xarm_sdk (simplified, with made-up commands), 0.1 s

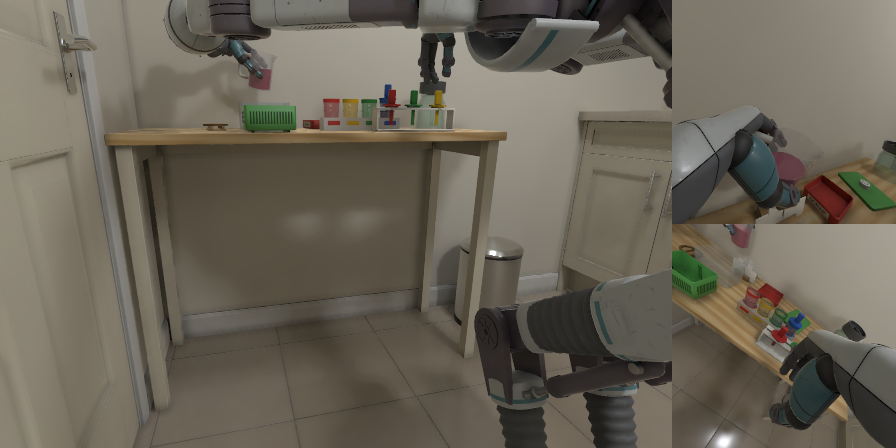R 514 142 994, -12 -2 -99, 98 16 -12, 52, tips 22 22 153, 30 95 155, 6 94 155. L 889 605 1033, 16 -76 -63, -93 9 -35, 70, tips 20 -13 153, 30 -104 155, 6 -102 154. Camera -477 578 887, 95 -16 -28, -17 -99 0
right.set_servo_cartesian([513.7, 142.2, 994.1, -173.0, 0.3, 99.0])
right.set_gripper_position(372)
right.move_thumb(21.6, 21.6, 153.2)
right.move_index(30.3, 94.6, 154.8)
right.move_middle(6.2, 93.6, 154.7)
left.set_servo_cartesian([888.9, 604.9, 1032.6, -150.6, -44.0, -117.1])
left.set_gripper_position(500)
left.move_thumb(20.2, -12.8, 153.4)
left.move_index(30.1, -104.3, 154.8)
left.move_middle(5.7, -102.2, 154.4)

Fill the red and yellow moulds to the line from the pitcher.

right.set_servo_cartesian([513.6, 141.9, 994.2, -173.0, 0.2, 99.0])
right.set_gripper_position(374)
right.move_thumb(21.8, 21.4, 153.2)
right.move_middle(6.3, 93.7, 154.7)
left.set_servo_cartesian([880.0, 573.3, 1033.1, -150.4, -39.2, -126.5])
left.set_gripper_position(394)
left.move_thumb(25.2, -48.8, 147.4)
left.move_index(29.5, -81.8, 152.7)
left.move_middle(6.3, -89.3, 152.3)
